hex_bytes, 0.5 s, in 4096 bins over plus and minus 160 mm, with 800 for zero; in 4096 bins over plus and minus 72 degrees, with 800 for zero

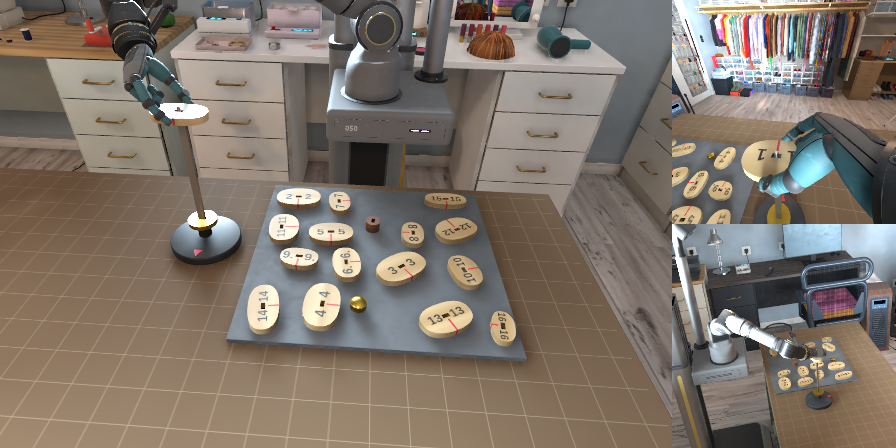R -242 285 642, 66 72 -20, -29 0 -96, 36, tips 12 6 104, 13 70 105, 5 38 53. Base. Camera 549, 1 62 79, 100 -1 0

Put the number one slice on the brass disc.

5DD800A37800800800BF98128077F5800800800800800800800800800
